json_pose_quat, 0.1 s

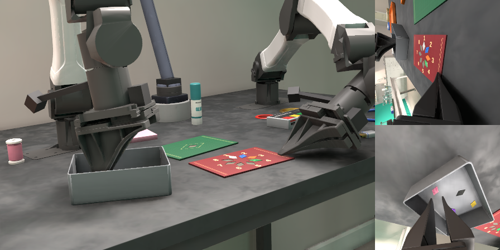R 355 -407 34, 12 9 -99, -59 81 0, 19. L 431 -91 11, -23 -79 -57, 17 55 -82, 0. Camera 947 -734 236, -75 62 -21, 65 76 -5
{"right": {"position": [0.355, -0.407, 0.034], "rotation": [0.071, -0.308, 0.948, 0.022], "gripper": 0.019}, "left": {"position": [0.431, -0.091, 0.011], "rotation": [0.065, -0.130, -0.877, 0.459], "gripper": 0.000}}

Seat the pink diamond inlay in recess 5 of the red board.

{"right": {"position": [0.355, -0.409, 0.026], "rotation": [0.068, -0.315, 0.947, 0.021]}}
